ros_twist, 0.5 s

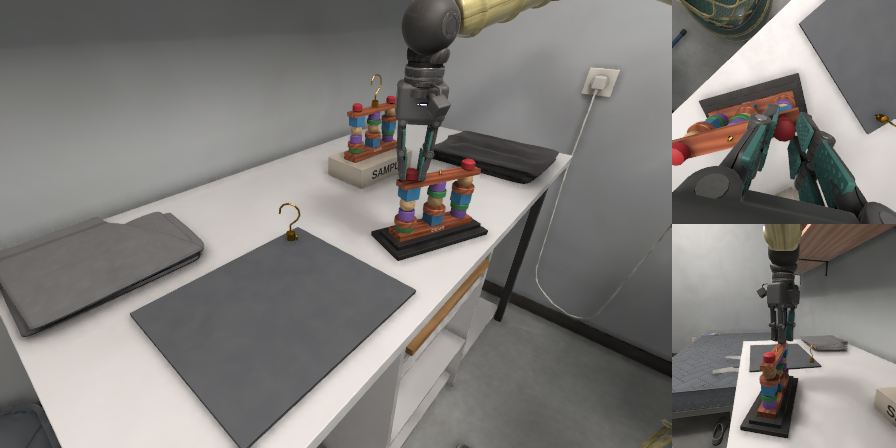R 640 -207 951, 0 0 -100, 92 39 0, 23. Camera 457 412 1204, 41 -75 -52, -87 -49 1

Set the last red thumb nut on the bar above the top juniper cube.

twist: {linear: {x: 0.000, y: 0.000, z: 0.000}, angular: {x: -0.01, y: -0.01, z: -1.89}}
gripper: {position: 0.012}
